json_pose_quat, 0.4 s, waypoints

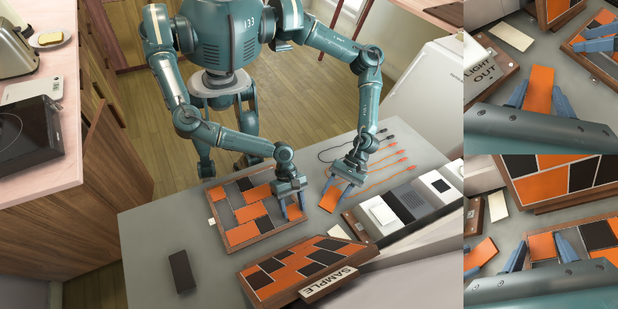R 602 100 34, 66 9 -74, 13 -99 0, 57. L 580 263 21, 45 -54 -71, -77 -64 -1, 49. Base. Camera 807 -175 739, -55 15 -82, 25 97 1
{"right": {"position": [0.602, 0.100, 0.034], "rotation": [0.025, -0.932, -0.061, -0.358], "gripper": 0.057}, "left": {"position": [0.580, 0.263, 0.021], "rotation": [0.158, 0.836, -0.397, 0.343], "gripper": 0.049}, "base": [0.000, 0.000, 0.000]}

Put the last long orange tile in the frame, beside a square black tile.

{"right": {"position": [0.602, 0.099, 0.039], "rotation": [0.026, -0.931, -0.063, -0.357], "gripper": 0.063}, "left": {"position": [0.580, 0.263, 0.027], "rotation": [0.159, 0.836, -0.396, 0.344], "gripper": 0.041}}
